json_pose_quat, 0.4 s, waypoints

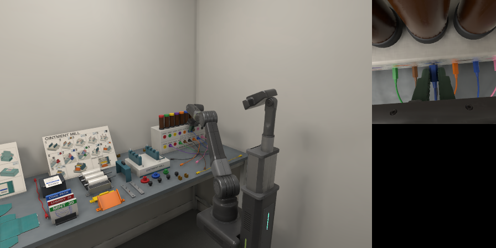R 747 -290 155, 43 1 -90, 2 -100 0, 12. Base. Camera -720 866 732, 77 -58 -27, -60 -80 -1
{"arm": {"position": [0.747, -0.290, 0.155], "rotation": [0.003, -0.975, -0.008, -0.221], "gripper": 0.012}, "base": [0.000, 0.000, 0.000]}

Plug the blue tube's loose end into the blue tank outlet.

{"arm": {"position": [0.759, -0.289, 0.156], "rotation": [0.001, -0.972, -0.008, -0.234], "gripper": 0.000}}
